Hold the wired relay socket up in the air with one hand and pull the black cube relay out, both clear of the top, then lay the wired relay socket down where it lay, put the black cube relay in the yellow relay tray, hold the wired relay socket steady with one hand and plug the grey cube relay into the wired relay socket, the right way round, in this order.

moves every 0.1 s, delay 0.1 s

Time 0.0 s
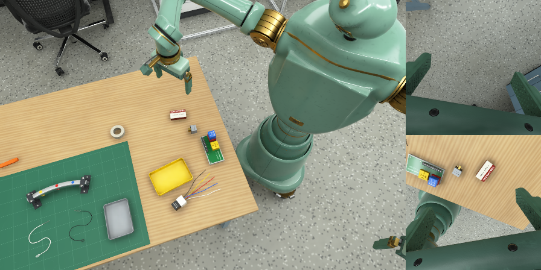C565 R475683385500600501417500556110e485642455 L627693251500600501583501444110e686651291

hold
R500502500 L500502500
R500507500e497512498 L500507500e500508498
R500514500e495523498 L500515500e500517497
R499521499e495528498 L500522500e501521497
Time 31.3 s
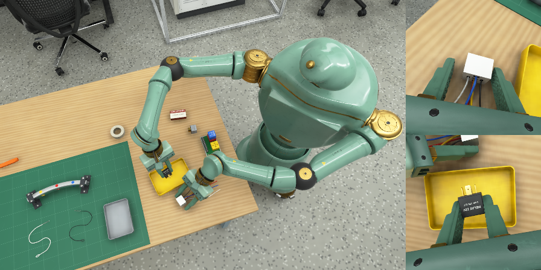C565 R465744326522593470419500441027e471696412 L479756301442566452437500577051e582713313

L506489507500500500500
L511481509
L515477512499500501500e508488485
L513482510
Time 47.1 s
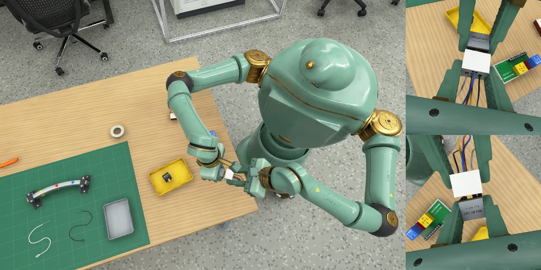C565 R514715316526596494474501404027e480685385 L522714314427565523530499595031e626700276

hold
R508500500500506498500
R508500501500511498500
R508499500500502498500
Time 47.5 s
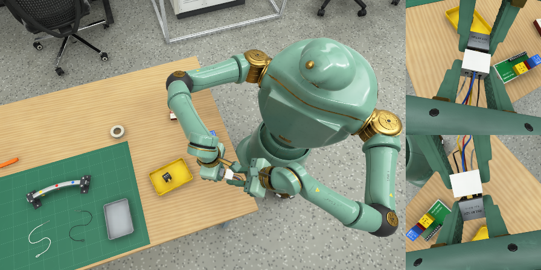C565 R514715316526596493470501404027e480684386 L522714314427565524531500595031e627700276

R507499498500491498500
R507500499499497498500
R508500501499507499500
R507499501500501499500
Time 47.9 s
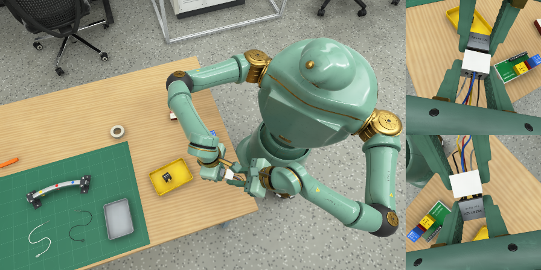C565 R514715316526596493470501405027e480684386 L522714314427565523530500595031e627699276

R507499499500491498500
R508500498500498498500
R508500500500508498500
R507499501499501498500
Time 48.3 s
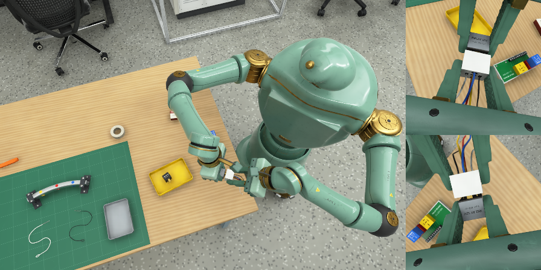C565 R514715316526596493470501405027e480684385 L522714314428565524531500595031e627700276

R507499499499491498500
R507500499500497498500
R508500500500507498500
R508499500500502498500
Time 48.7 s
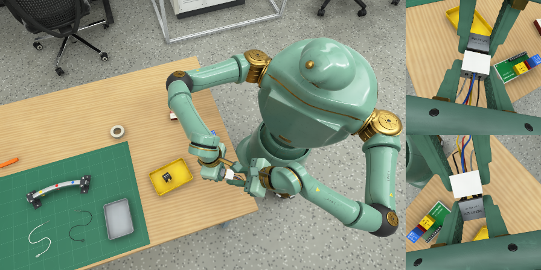C565 R515715316526596493470501404027e480684385 L522714314427565524530500595031e627699276

R507499499500490498500
R507500498500489498500
hold
hold
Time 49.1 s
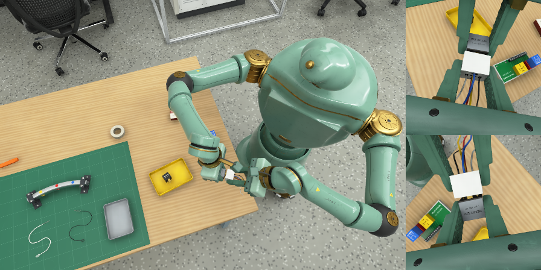C565 R515715315527596494475501403027e480685384 L522714314427565523530499595031e627699276

hold
hold
hold
hold
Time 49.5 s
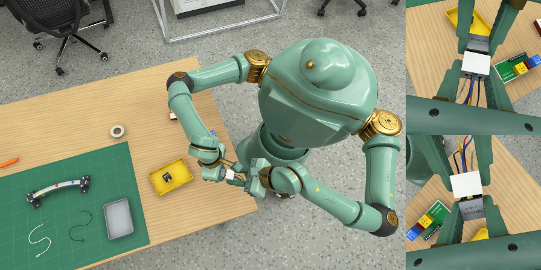C565 R515715315527596494475501403027e480685384 L522714314427565523530499595031e627699276

hold
hold
hold
hold
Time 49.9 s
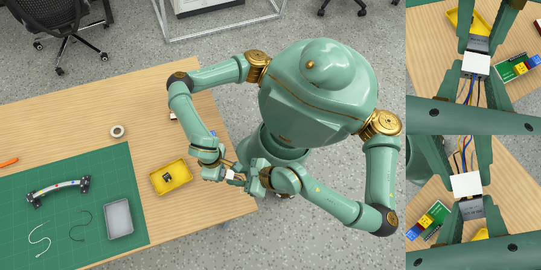C565 R515715315527596494475501403027e480685384 L522714314427565523530499595031e627699276

hold
R508500501500506498500
R508500501500511498500
R507500500500502498500
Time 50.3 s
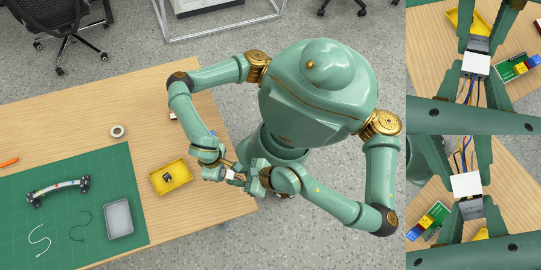C565 R515715316526596493472501404027e480684385 L522714314427565524531499595031e627700276

R506500499500491499500
R507500499500497499500
R508500501499507498500
R507499500499501498500
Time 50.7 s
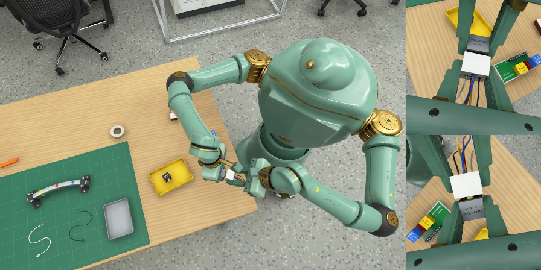C565 R515715316526596493470501405027e480684386 L522714314428565524531500595031e627700276

R506499499500492498500
R507500499500498498500
R508500500500507499500
R507499500500501499500
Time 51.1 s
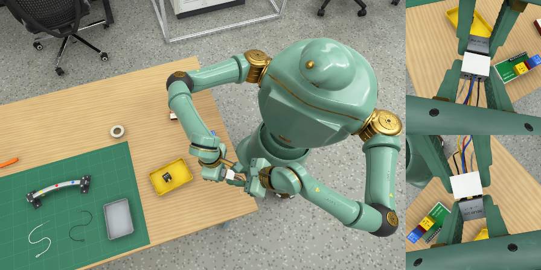C565 R515715315527596493471501404027e480684385 L522714314427565524530500595031e627700276

R507499499500491498500
R507500499500498498500
R508500501499508498500
R507499501499501498500
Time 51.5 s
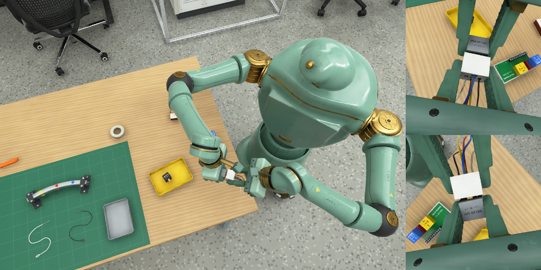C565 R515715315526596493469501405027e480684386 L522714314427565524531500595031e627700276

R507499499500490498500
R507500498500489499500
hold
R507500500
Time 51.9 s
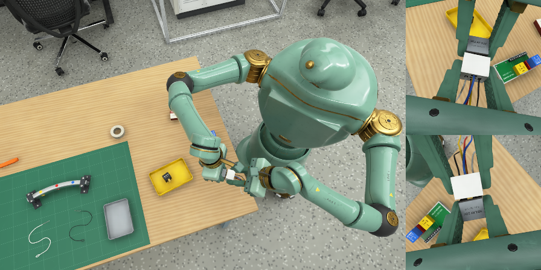C565 R516715315526596494475501403027e480684384 L522714314427565523530499595031e627699276

hold
hold
R507500501500507498500
R508500502500512498500
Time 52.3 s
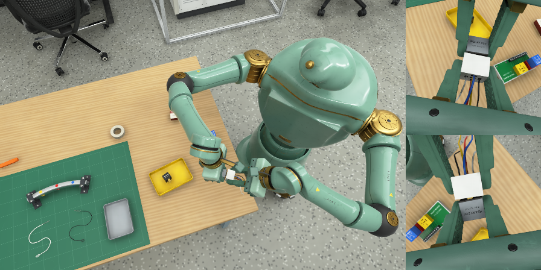C565 R516715315526596494476501403027e480684384 L522714314427565523530500595031e627699276

R507499500500502498500
R507499498500491498500
R507500499500498498500
R508500501499508498500
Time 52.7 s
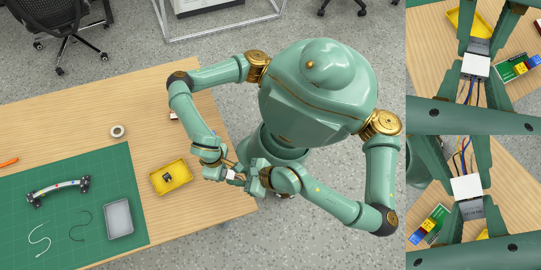C565 R516715315526596494473501404027e480684385 L522714314427565523530500595031e627700276

R507499501499501498500
R507499499500491498500
R507500498500497498500
R508500500500507499500
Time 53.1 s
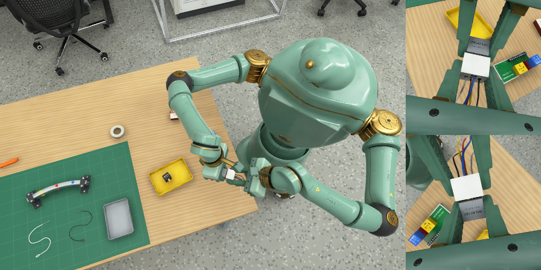C565 R516715315527596494473501404027e480684384 L522714314427565523530500595031e627699276

R507499501500502499500
R507499499500492498500
R508500499500497498500
R508500500499507498500
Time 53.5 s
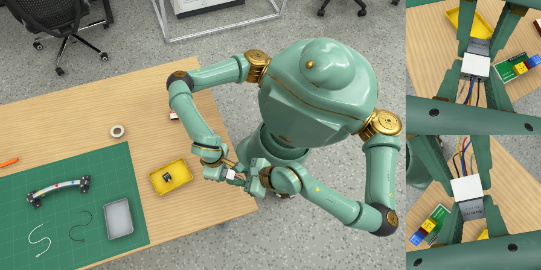C565 R516715315526596494473501404027e480684384 L522714314427565523530500595031e627699276

R508499500499501498500
R507499499500490498500
R507500498500490498500
hold
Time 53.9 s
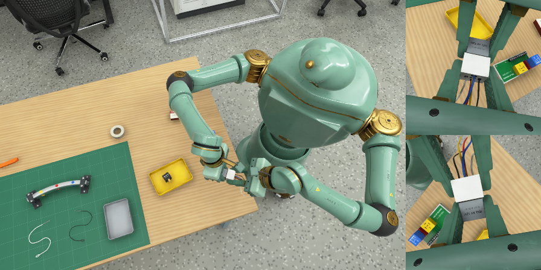C565 R516715315527596494474501403027e481684384 L522714314427565523529500596031e627699276

hold
hold
hold
hold
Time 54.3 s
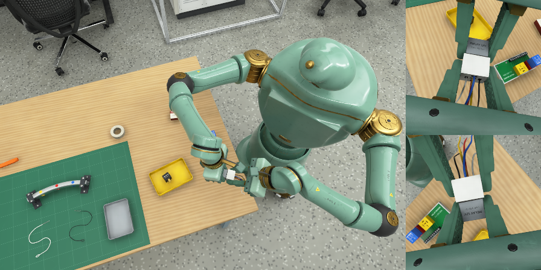C565 R516715315527596494476501403027e481684384 L522714314427565523530500595031e627699276

R507500501500505498500
R508500502500510498500
R507500501500503498500
R507500499500494498500
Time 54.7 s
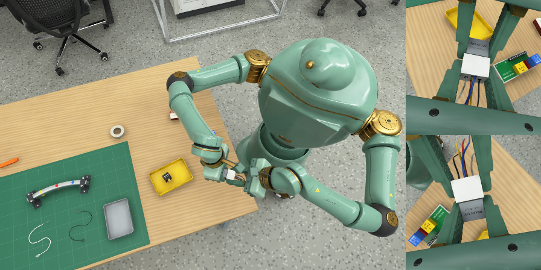C565 R517715315526596492469501405027e480684385 L522714314428565524531500595032e627700276

R507500499500497499500
R507500500500504499500
R507500501500501498500
R506500500500495498500
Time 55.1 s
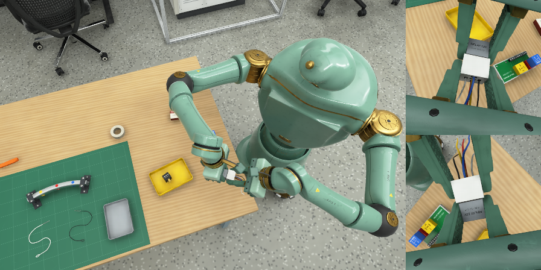C565 R517715315526596493469501405027e480684385 L522714314427564524531500595032e627700276

R506500499500496499500
R506500500500500499500
R504499501500501499500 L498499502
R502499502500500500500 L500499501
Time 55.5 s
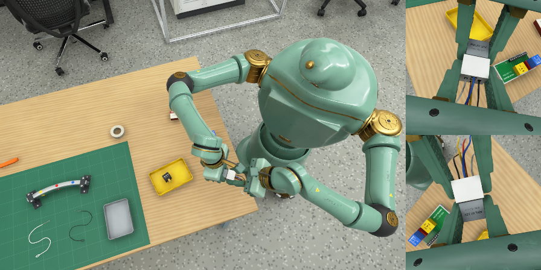C565 R517715315527596493471502404027e480684384 L522714314427564524531500595032e627700276

R500500502501500501500 L502499500
R499500501 L503499499
R498499501
R497499502500500501500
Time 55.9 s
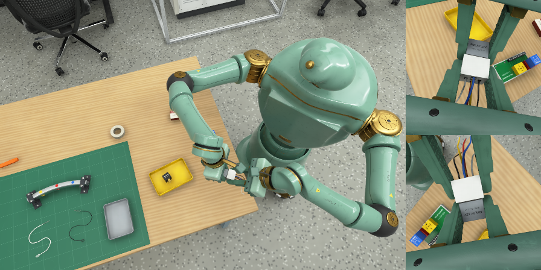C565 R517715315526596494471502404027e480684384 L522714314427564524531499595031e627700276

hold
R498500501
hold
R498500501500500501510
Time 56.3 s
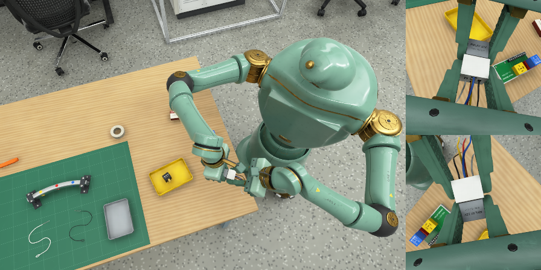C565 R517715315526596494471502404027e480684384 L522714314427564524531499595031e627700276

hold
L502499500
hold
hold
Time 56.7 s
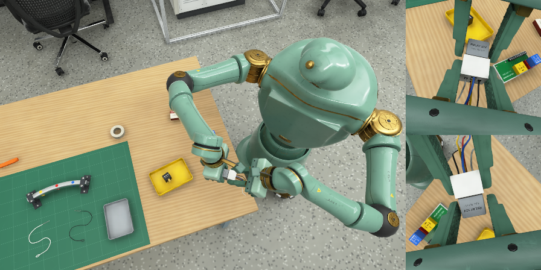C565 R516715316526596494470502404037e480684385 L523714314427564524530500595031e627700276

R501499501500500500490
hold
hold
R500499501500500500527
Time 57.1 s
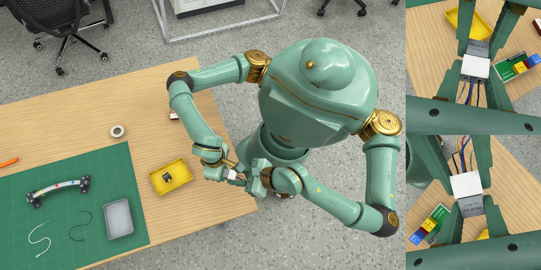C565 R516715316525596494470501405028e480684385 L523714314427564524531500595031e627700276

hold
hold
R501499500
hold
